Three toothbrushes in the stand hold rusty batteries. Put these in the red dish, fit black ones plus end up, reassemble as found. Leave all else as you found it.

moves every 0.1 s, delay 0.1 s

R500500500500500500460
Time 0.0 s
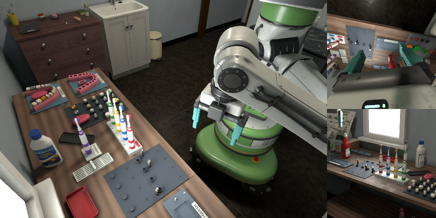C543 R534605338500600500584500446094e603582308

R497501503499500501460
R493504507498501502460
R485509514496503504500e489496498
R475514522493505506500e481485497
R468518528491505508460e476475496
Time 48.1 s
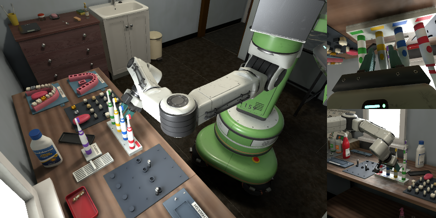C543 R453659399443571458559500420037e511597347

R495500496
hold
R499499500
R500500500500500500463
R500500500
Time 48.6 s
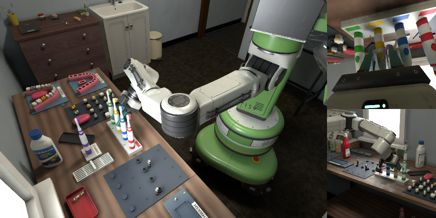C543 R451659397443571458559500420037e511596346

hold
hold
hold
hold
hold
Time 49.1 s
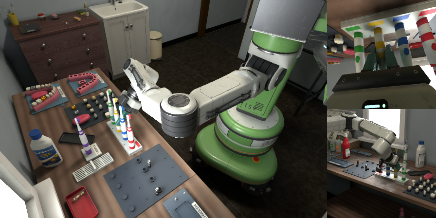C543 R451659397443571458559500420024e511596346

R500498501
R500497501499500499500
R498498503495500496500
R497500505492500494500
R496501506491500493500
R496501505492500494500
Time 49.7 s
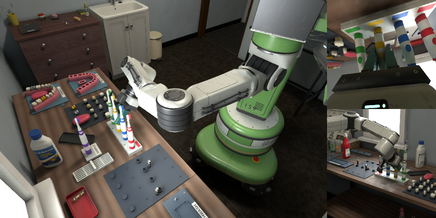C543 R450659398448570452559489420024e508595350

R497501504494501496500
hold
R499496502
R499492501499501498500e499492502
R501487499503501502500e504491493
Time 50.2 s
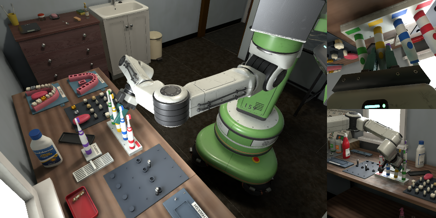C543 R450659399450570449559484421024e506595354

R504485497507500505500e511492483
R505491493509500507500
R503493495509500507500
R501495498506500505500
hold
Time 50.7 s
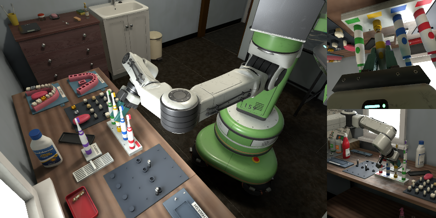C543 R451653397443571458559499419024e511592346

hold
hold
R506500504
R513500508
R520499512
R526499512e496500505
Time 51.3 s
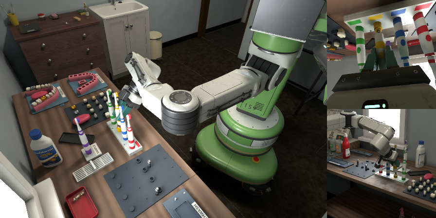C543 R453653398443571459559500419024e511593346

R529500500500501500500e504496495
R529501483500503499500e516494480
R531501468500504499500e530494465
R533500461500504500500e539491459
R534501457500504500500e548490456
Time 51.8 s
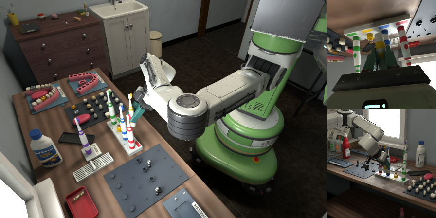C543 R468653394441571461556500417024e518591338

R532500456500505500500e554488459
R522500452500505500500e562486460
R510500449500505500500e565484466
R493501449500505499500e557486475
R479500452500505499500e545489483
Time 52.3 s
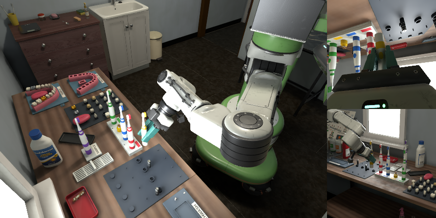C543 R481654369438571466548500412024e547585317

R471501453500505500500e532492490
R469503455500505501500e522495494
R468504457500505501500e514498496
R470506460500504500500e506501498
R477510467500503500500e501506499
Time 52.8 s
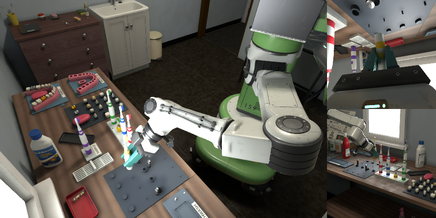C543 R467655345435571472540500408024e563581311

R484513478500503500500e500506499
R492514488
R496513496
R499508499
hold
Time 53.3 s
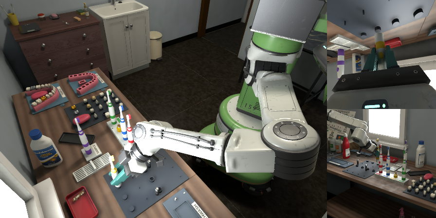C543 R459662334434571475536500407024e563585311

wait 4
R500499501
hold
hold
hold
R500502500
R500504500
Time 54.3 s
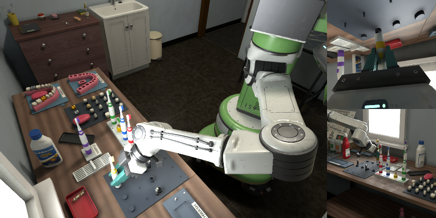C543 R459662334434571475536500407024e562586311

R500506500
R500506500
R500506500
R500506500
hold
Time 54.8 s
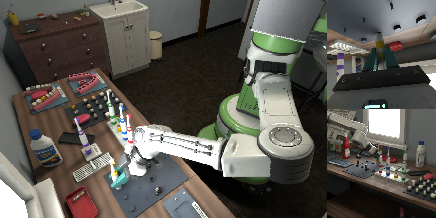C543 R459666334434571475536500407024e562588311

hold
hold
R500500500500500500513
hold
hold
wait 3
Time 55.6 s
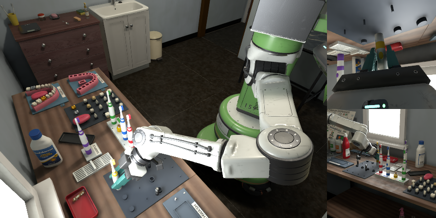C543 R459666334434571475536500407033e562589311

R503498501
R508497503
R517494508e510493498
R526490514e516490497
R530487522500499501500e514493498
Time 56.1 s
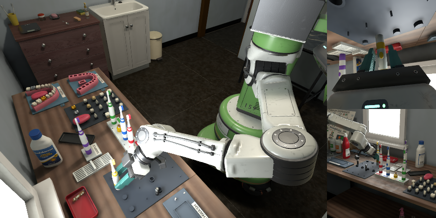C543 R463665335434571475536500407037e565588310

R529488532500497501500e504500500
R525490541499495501500e491507501
R522491545499495501500e477510505
R519494547499495501500e468512507
R516498548499495502500e457518512
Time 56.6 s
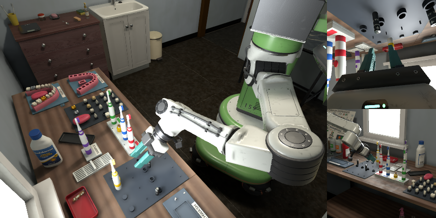C543 R477659353435570470541500409037e564588310

R509502549499495501500e446522518
R499504549499495501500e439523527
R488504548499495501500e437524535
R479502546499494502500e439522541
R472500543499494502489e445517544
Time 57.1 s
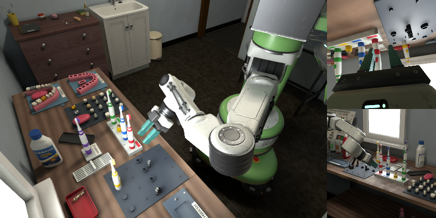C543 R479660379436567463549500413037e536599322

R469499540499495501500e453510544
R469499537499495501500e457495545
R471499532499495502500e462482545
R472500521e475481532
R473504506500499500500e489490514
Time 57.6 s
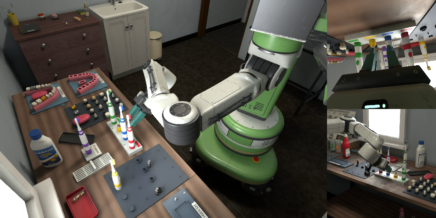C543 R464660400438565455558500419026e511600346

R477507494
R481508490
R486506490
R491505493
R495503496
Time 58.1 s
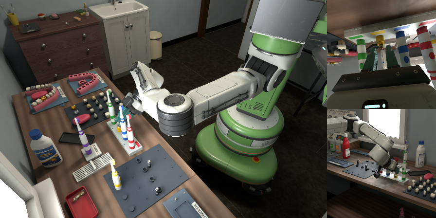C543 R453663398439565455559500419026e509599349

hold
hold
R500499500500500501474
hold
R501500500500500500500
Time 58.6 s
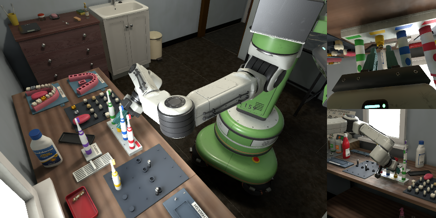C543 R451664397438564455559500419026e510600348

hold
hold
hold
hold
hold
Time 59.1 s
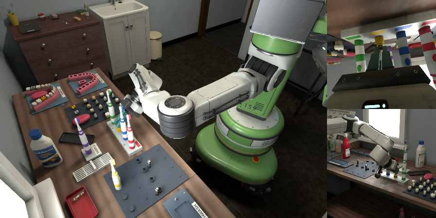C543 R452664397438564455559500419010e510600348

R500498501
R500495501
R500490500
R500484500e500488498
R500481500e500486499
R500483500e499488500
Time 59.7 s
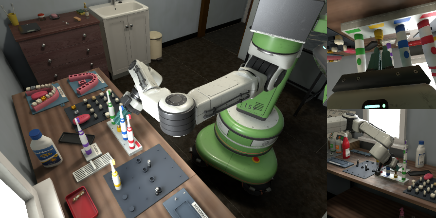C543 R451659398438564455559500419010e510597348

R500488499
R500492500
hold
hold
hold
R504496503
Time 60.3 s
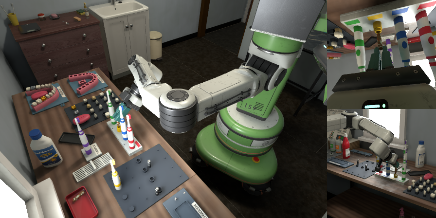C543 R451655397438564455559500419010e510593347

R508492506
R508486507
R504480504500501498500
R493472497501503497500e507481492
R483467488502504496500e513477485
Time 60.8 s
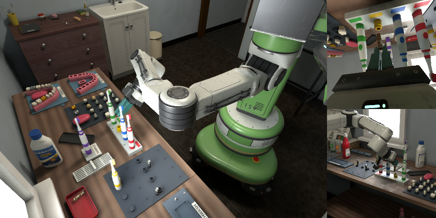C543 R454649400439565455558500419010e510591348

R477466479503505495500e517478482
R477468472503506494500
R481476463503507494500
R486485456503507494500e530496470
R492496451503506494500e532501470
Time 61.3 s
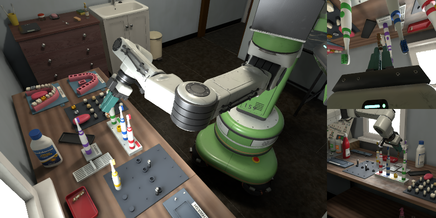C543 R444633387442573464550498413009e520582337

R496503450503506494500e532506472
R498508449503506494500e530510475
R499509449503506495500e529511478
R500511450502505495500
R500514451502505495500
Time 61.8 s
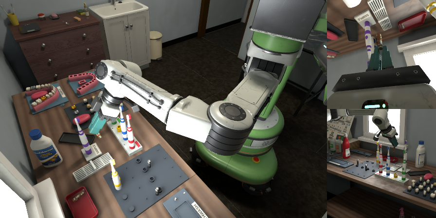C543 R441634361447581475540498408009e536585323

R498515451503506495500
R498517451503506495500e514514491
R498519453502505495500
R497520454502505495500
R497522453502505495500
